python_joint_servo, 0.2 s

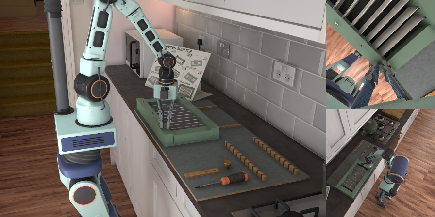R joints -23 8 -25 138 6 35 -68, 333 -5 91, -1 0 -100, 87 -48 -1, 13. Torso joints 424. Base. Camera -135 -1335 712, 30 88 -36, 95 -32 1
arm.servo_j([-0.403, 0.146, -0.438, 2.412, 0.101, 0.612, -1.179])
arm.gripper.move(0.013)
torso.move(0.424)
base.move(0.000, 0.000, 0.000)

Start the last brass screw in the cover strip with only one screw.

arm.servo_j([-0.402, 0.125, -0.441, 2.438, 0.093, 0.601, -1.178])
